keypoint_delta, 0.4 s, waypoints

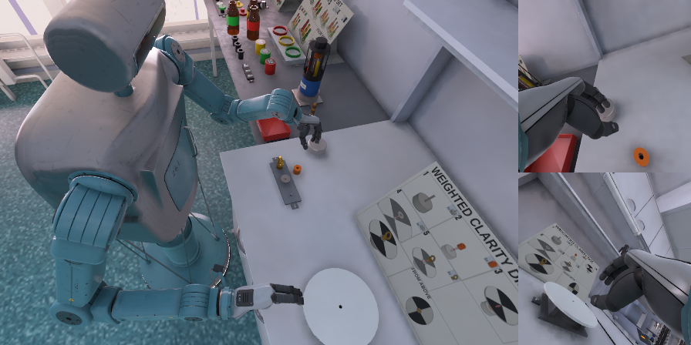R 113 699 110, 85 52 0, 52 -85 0, 34, tips 15 22 124, 21 71 125, 4 71 125. L 221 726 621, 21 94 -25, -76 0 -65, 34, tips 15 -22 125, 21 -72 126, 4 -71 126. Base. Camera 825, 4 83 56, 100 -5 0

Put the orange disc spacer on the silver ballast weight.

R500500500t499500500i500500501m500500500 L470528439531503514496503551t500502500i500499500m500496500 B500500500
